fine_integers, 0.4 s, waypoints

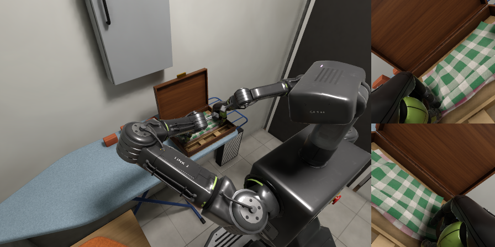R 494 -128 920, 0 1 -100, 100 8 0, 16, tips 15 25 124, 15 69 125, 6 43 75, -10 40 66, -22 39 59. L 489 80 912, 1 1 -100, -100 4 -1, 0, tips 15 -40 125, 20 -52 126, 6 -45 63, -10 -43 56, -22 -42 51. Base. Camera -69 456 1626, 61 -41 -67, -57 -82 -1
49371,-12794,92032,-21324,-23005,-77,1595,1504,2503,12438,1508,6867,12512,591,4330,7451,-971,3987,6608,-2180,3933,5947,48875,7950,91239,-21600,22542,7,0,1469,-3965,12460,1972,-5218,12603,638,-4480,6276,-993,-4304,5590,-2167,-4176,5110,0,0,0

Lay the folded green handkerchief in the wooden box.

49817,-12819,93677,-21318,-22997,-79,2390,1516,2002,12464,1531,7428,12516,567,4373,7360,-971,3988,6613,-2076,3932,5922,48871,7950,91233,-21602,22544,6,0,1659,-5813,11765,1947,-3344,11773,639,-4406,6333,-1005,-4329,5563,-2105,-4103,5127,8,20,0
